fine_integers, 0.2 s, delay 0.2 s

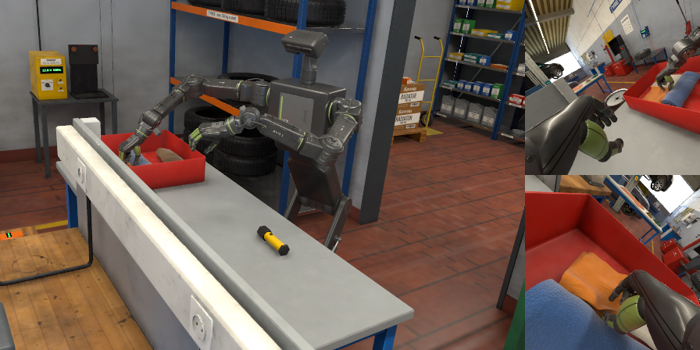R 536 -521 884, 1 -1 -100, 94 -34 1, 11, tips 15 28 124, 15 64 126, 6 44 74, -10 41 66, -21 39 59. L 567 -102 1080, 8 -41 -91, -60 70 -37, 32, tips 15 -24 124, 21 -70 125, 4 -70 125, -13 -71 121, -27 -73 109. Base. Camera 1909 1077 1670, -78 -52 -36, -58 81 8
53569,-52103,88383,25594,18032,-7,1128,1467,2753,12427,1536,6393,12561,589,4368,7395,-974,4059,6576,-2134,3888,5936,56725,-10240,108005,9863,-28409,6536,3157,1456,-2390,12385,2090,-7046,12548,394,-7048,12510,-1255,-7110,12141,-2730,-7285,10902,0,0,0

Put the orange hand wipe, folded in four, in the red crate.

54280,-51983,90580,25361,17877,284,1207,1481,2720,12433,1514,6514,12560,574,4354,7391,-983,4061,6522,-2077,3909,5923,56735,-10241,107999,9866,-28408,6539,3135,1467,-2367,12388,2087,-7051,12546,397,-7054,12506,-1252,-7115,12137,-2732,-7301,10903,2,-3,-2
